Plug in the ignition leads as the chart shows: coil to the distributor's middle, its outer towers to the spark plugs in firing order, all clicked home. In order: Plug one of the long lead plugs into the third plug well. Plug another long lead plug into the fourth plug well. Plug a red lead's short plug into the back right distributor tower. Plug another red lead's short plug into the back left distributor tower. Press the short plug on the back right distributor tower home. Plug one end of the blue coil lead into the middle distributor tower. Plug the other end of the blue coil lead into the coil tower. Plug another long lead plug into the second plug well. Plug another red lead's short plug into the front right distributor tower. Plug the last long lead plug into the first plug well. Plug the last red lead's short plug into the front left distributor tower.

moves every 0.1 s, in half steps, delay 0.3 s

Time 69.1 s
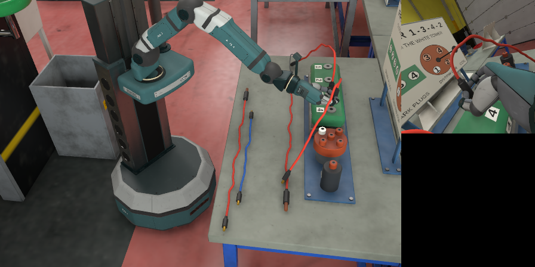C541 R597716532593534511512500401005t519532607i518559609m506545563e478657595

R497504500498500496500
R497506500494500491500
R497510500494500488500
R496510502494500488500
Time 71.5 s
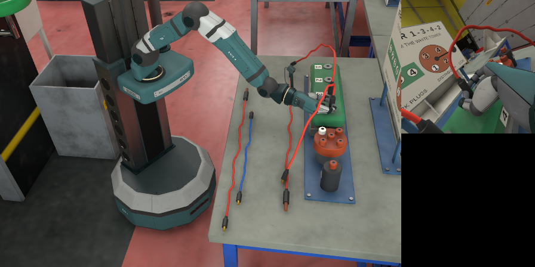C541 R596725533597523509511493401005t519532607i518559609m506545563e483663592

hold
R500514500
R500506500
R500498500
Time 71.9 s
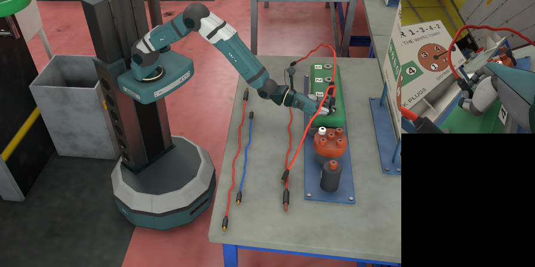C541 R596726533597523509511493401005t519532607i519559609m506545563e483663592

R499492502
hold
Rt500522486i505477483
R500494500
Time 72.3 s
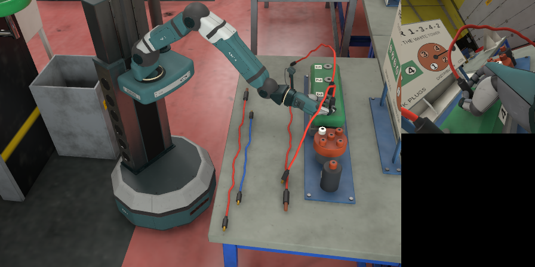C541 R596725533597524510511494401005t519532607i518559609m506545563e483663592

hold
hold
Rt500518490i504481487
Rt500507497i502492496
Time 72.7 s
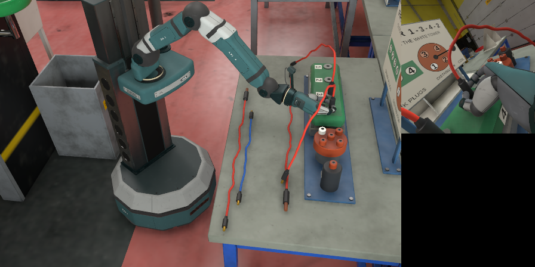C541 R596725533597524510511494401005t517532607i518559609m506545563e483662592

Rt500499500i500501500
Rt500497501i499503500
Rt500495501i499505500
Rt500491499i499510499m500499505
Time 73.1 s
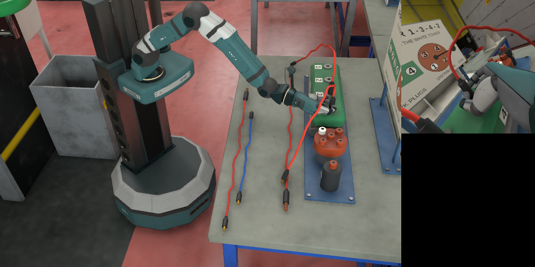C541 R596725533597524510511494401006t517532608i519559609m506545563e483662592

Rt500493498i499508498m500499506
Rt500498498i499504498m500500506
R497502500t500502499i500500499m500500506
R478496499500502500500i500499500m500499505
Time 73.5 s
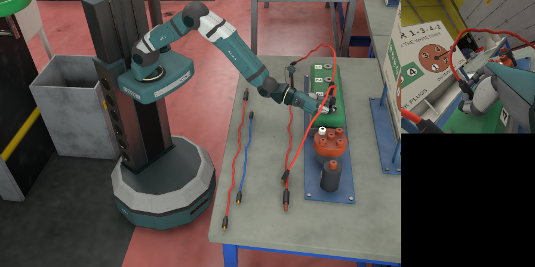C541 R596724533597524510511493401016t517524608i517567609m506544565e483662592

R458492496500504500500m500499504
R448490496500504500500
R452490497500504500500m500500501
R471494498
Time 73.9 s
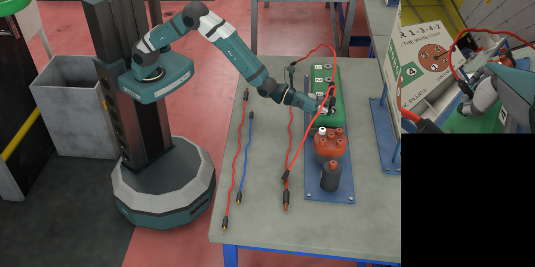C541 R595724533597524509511493401017t517525606i517569607m506544572e482661593

hold
R500500500
hold
R498498499500500500500
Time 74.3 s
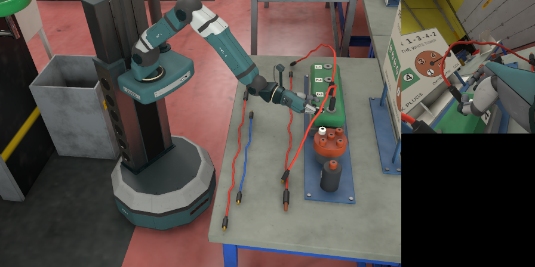C541 R585722532597524506508493401016t517525606i517569608m506543574e477656594

R483494492499502504500
R460486483496504509500
R436478472491506516500
R420476463489508522500
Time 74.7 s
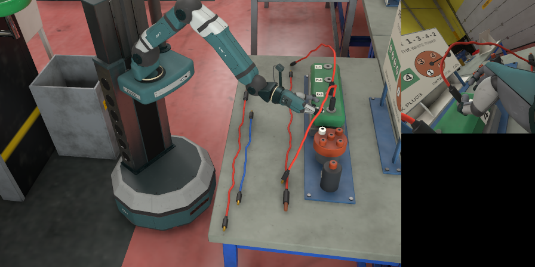C541 R585722532597524506508493401016t517525606i517569608m506543574e477656594

R415478454488510526500
R415484446487510528500
R420494440486508532500
R425504434486508535500
